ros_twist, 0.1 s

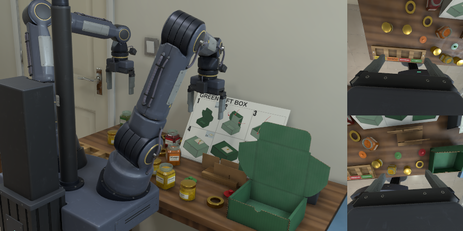R 384 -228 292, 0 0 -100, 0 -100 0, 110. L 403 191 297, 0 0 -100, 0 -100 0, 110. Base. Camera -709 -857 686, 78 54 -31, 58 -81 4

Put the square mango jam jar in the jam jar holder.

right_twist: {linear: {x: -0.004, y: 0.001, z: 0.002}, angular: {x: 0.00, y: 0.00, z: 0.00}}
right_gripper: {position: 0.110}
left_twist: {linear: {x: 0.016, y: -0.061, z: -0.047}, angular: {x: 0.00, y: 0.02, z: -0.17}}
left_gripper: {position: 0.110}
cmd_vel: {linear: {x: 0.000, y: 0.000}, angular: {z: 0.00}}
